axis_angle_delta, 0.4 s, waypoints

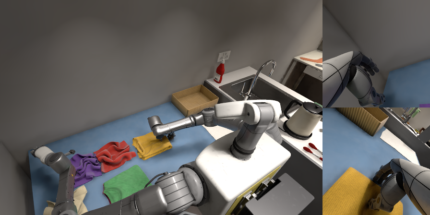R 595 -89 19, 0 6 -100, -6 -100 -6, 49, tips 13 19 134, 25 84 136, 7 84 135, -11 85 132. L 716 631 144, 41 23 -88, -78 -41 -47, 59, tips 12 -13 134, 25 -89 136, 7 -88 135, -11 -90 131. Base. Camera -120 446 1081, 63 -42 -66, -52 -85 5

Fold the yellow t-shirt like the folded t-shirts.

right position: 0.0 0.4 -0.2; rotation: -0.95 0.29 -0.07 0.3; gripper: 4.1; thumb: 0.0 0.7 0.0; index: -0.1 -0.6 0.0; middle: 0.0 -0.4 -0.1; ring: 0.0 -0.6 0.0
left position: 0.1 0.0 0.0; gripper: 6.0; thumb: 0.0 0.0 0.0; index: 0.0 0.0 0.0; middle: 0.0 0.0 0.0; ring: 0.0 0.0 0.0
base: 0.0 0.0 0.0
